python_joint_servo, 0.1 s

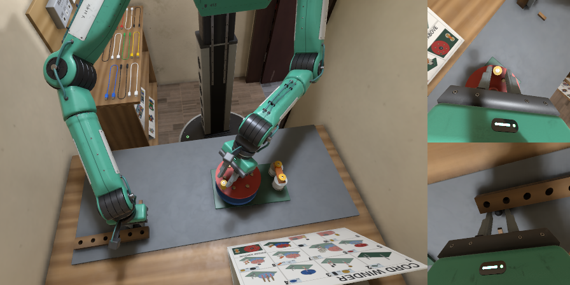R joints 43 43 -70 56 -111 61 19, 603 -464 33, 0 0 -100, -12 -99 0, 29. L joints 31 -1 -52 78 30 -71 -15, 568 -145 155, 20 -42 -88, -91 -42 0, 31. Torso joints 846. Base. Camera 872 -260 851, -54 14 -83, 24 97 0
right.servo_j([0.754, 0.759, -1.213, 0.984, -1.939, 1.064, 0.329])
right.gripper.move(0.029)
left.servo_j([0.537, -0.016, -0.903, 1.357, 0.527, -1.233, -0.264])
left.gripper.move(0.031)
torso.move(0.846)
base.move(0.000, 0.000, 0.000)

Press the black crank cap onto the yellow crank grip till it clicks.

right.servo_j([0.745, 0.748, -1.214, 0.964, -1.945, 1.042, 0.330])
right.gripper.move(0.000)
left.servo_j([0.524, -0.001, -0.918, 1.453, 0.506, -1.337, -0.208])
